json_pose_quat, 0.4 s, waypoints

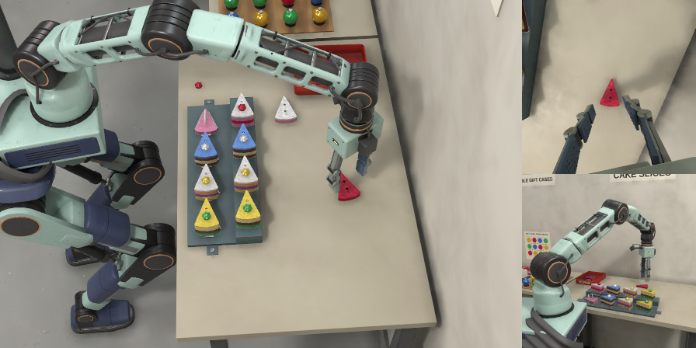R 598 -305 71, 0 1 -100, 92 39 0, 61. Base. Camera 248 -1153 1365, 11 56 -82, 98 -21 -2
{"arm": {"position": [0.598, -0.305, 0.071], "rotation": [0.001, -0.552, -0.834, -0.003], "gripper": 0.061}, "base": [0.000, 0.000, 0.000]}

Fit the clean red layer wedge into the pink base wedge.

{"arm": {"position": [0.596, -0.306, 0.024], "rotation": [-0.002, -0.547, -0.837, -0.002]}}
